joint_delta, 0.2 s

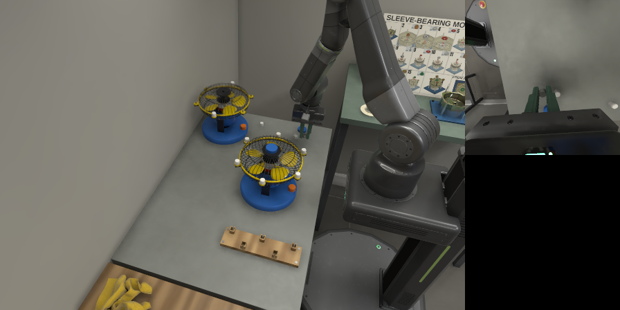R joints 26 45 115 0 20 60, 340 -212 43, 0 0 -100, 100 6 0, 13. Torso joints 482. Base. Camera 287 779 862, 24 -68 -69, -95 -31 -2

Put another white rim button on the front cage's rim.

R463467464500569452487 B500500500
